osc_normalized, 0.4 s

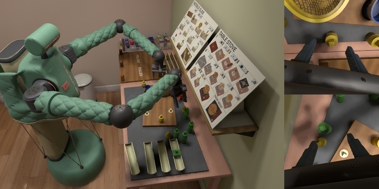R 930 -52 144, 25 -26 -93, -73 -68 -1, 70. L 777 293 94, 0 0 -100, -99 10 0, 70. Camera 769 -1113 1155, -7 75 -66, 100 6 -4

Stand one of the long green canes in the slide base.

[0.111, 0.007, -0.053, -0.021, 0.005, 0.137, -0.27, 0.000, 0.000, 0.000, 0.000, 0.000, 0.000, -0.27]
